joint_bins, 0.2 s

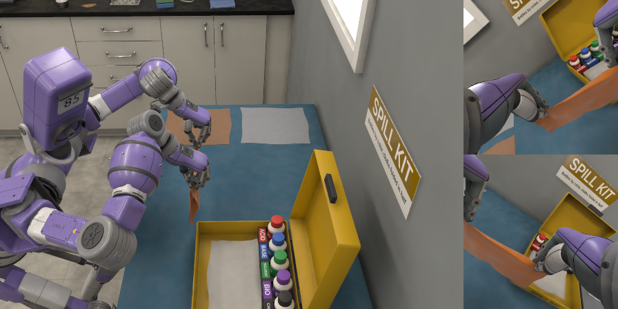R joints 145 38 -71 114 78 -102 73, 509 -89 1020, 0 1 -100, 100 -1 0, 0, tips 14 40 125, 25 49 125, 8 53 126, -10 43 55. L joints 144 39 -70 114 -102 102 -109, 510 91 1021, 0 0 -100, -100 1 0, 0, tips 15 -37 125, 23 -48 125, 5 -48 126, -10 -43 56. Torso joints 247. Base. Camera 598 -1002 1838, 1 78 -62, 100 -1 0

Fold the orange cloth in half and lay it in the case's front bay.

128 128 128 127 128 128 128 0 128 128 128 128 128 128 128 128 128 128 128 128 128 128 128 128 128 128 127 0 128 128 128 128 128 128 128 128 128 128 128 128 128 124 101 128
